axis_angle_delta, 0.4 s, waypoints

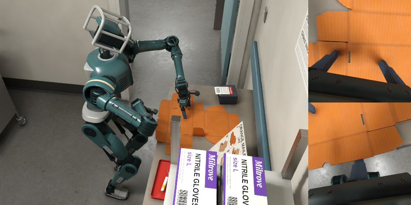R 304 -85 14, 46 3 -89, 8 -100 1, 0. L 482 97 16, 19 -2 -98, -9 -100 0, 110. Base. Camera 606 -1357 1410, -17 72 -67, 98 20 -3

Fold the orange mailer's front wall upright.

right position: 2.6 0.3 3.5; rotation: 0.33 -0.91 0.24 0.3; gripper: 0.0
left position: -0.4 0.0 -1.7; rotation: -0.33 0.94 -0.07 1.1
base: 0.0 0.0 0.0
